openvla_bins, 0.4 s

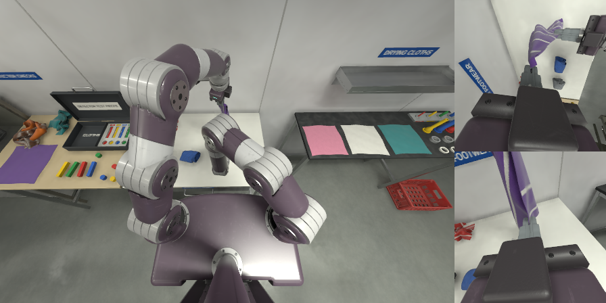R 0 -83 829, 13 -71 70, 99 12 -7, 3. L -30 -221 682, -1 22 97, -34 92 -21, 2. Base. Head 0 60. Camera 1762, 0 -50 -87

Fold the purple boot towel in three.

128 128 128 128 128 128 0 128 128 128 128 128 128 8 128 128 128 128 128
